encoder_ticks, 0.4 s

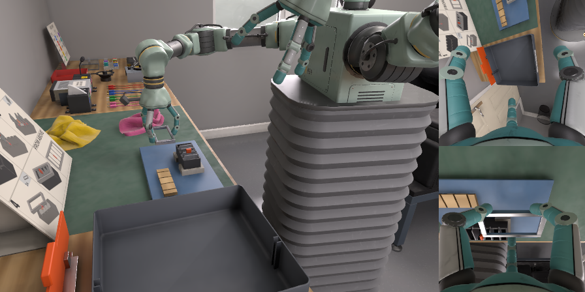R joints 84 24 -88 84 -130 107 -45, 555 -108 105, 0 0 -100, -32 -95 0, 76, tips 0 -46 146, 38 21 146, -43 25 147. L joints 3 122 38 141 -79 79 -115, 307 249 394, 40 -16 -90, -85 -43 -30, 142, tips 0 82 147, 71 -41 147, -71 -41 147. Torso joints 406. Base. Camera 489 844 513, -12 -89 -44, -99 13 1
3001,2316,1044,2998,569,3266,1534,76,0,-46,146,38,21,146,-43,25,147,2087,3434,2480,3653,1150,2952,745,142,0,82,147,71,-41,147,-71,-41,147,406,0,0,2048

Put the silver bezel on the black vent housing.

2985,2302,1054,3126,540,3293,1661,72,0,-46,146,36,23,146,-38,21,146,2087,3434,2480,3653,1149,2952,745,142,0,82,147,71,-41,147,-71,-41,147,406,0,0,2048
